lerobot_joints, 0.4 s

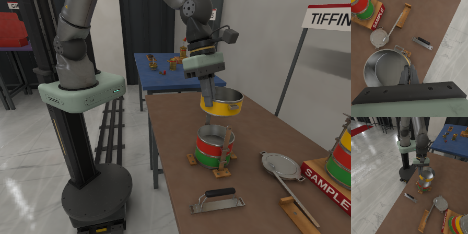R joints -5 31 -8 93 -1 37 15, 661 -31 228, 32 -9 -94, -27 -96 0, 4. Torso joints 531. Base. Camera 804 -472 428, -43 76 -48, 86 51 4
{"j1.pos": -4.9, "j2.pos": 31.4, "j3.pos": -8.4, "j4.pos": 92.5, "j5.pos": -0.7, "j6.pos": 37.4, "j7.pos": 14.8, "grip.pos": 3, "t1.pos": 530.5, "forward.pos": 0.0, "left.pos": 0.0, "turn_left.pos": 0.0}

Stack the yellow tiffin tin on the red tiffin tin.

{"j1.pos": -4.5, "j2.pos": 31.9, "j3.pos": -8.0, "j4.pos": 92.9, "j5.pos": -0.4, "j6.pos": 36.4, "j7.pos": 14.5, "grip.pos": 0, "t1.pos": 530.5, "forward.pos": 0.0, "left.pos": 0.0, "turn_left.pos": 0.0}
